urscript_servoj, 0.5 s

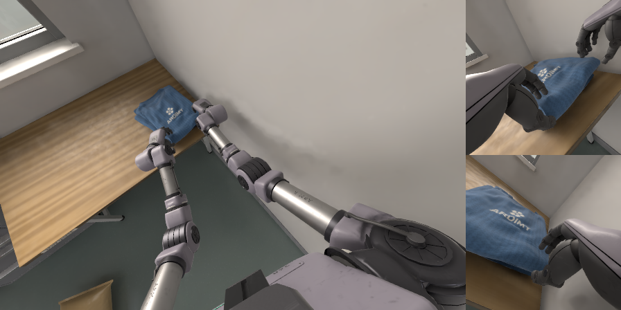R joints 43 -14 40 -4 -30 -8, 749 -82 107, 30 8 -95, 92 24 31, 44, tips 15 17 124, 23 76 125, 5 77 125, -13 77 121, -34 77 110. L joints 26 -12 71 9 -43 -7, 678 102 104, 26 -29 -92, -95 10 -30, 44, tips 15 -17 125, 23 -76 125, 5 -76 125, -13 -76 122, -34 -77 109. Torso joints 508. Base. Camera 210 -24 815, 33 -16 -93, -43 -90 0
servoj([0.7508, -0.2485, 0.7048, -0.0706, -0.5151, -0.1320]) # right
rq_move(138) # right
set_thumb([0.015, 0.017, 0.124]) # right
set_index([0.023, 0.076, 0.125]) # right
set_middle([0.005, 0.077, 0.125]) # right
set_ring([-0.013, 0.077, 0.121]) # right
set_little([-0.034, 0.077, 0.110]) # right
servoj([0.4532, -0.2092, 1.2349, 0.1614, -0.7589, -0.1171]) # left
rq_move(138) # left
set_thumb([0.015, -0.017, 0.125]) # left
set_index([0.023, -0.076, 0.125]) # left
set_middle([0.005, -0.076, 0.125]) # left
set_ring([-0.013, -0.076, 0.122]) # left
set_little([-0.034, -0.077, 0.109]) # left
set_torso([0.508])
set_base([0.000, 0.000, 0.0000])

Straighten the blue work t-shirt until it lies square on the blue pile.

servoj([0.7640, -0.2465, 0.6637, -0.0714, -0.4877, -0.1268]) # right
rq_move(137) # right
set_index([0.023, 0.076, 0.126]) # right
servoj([0.4541, -0.2103, 1.2194, 0.1626, -0.7451, -0.1198]) # left
rq_move(137) # left
set_thumb([0.015, -0.017, 0.124]) # left
set_index([0.023, -0.077, 0.125]) # left
set_middle([0.005, -0.077, 0.126]) # left
set_ring([-0.014, -0.076, 0.122]) # left
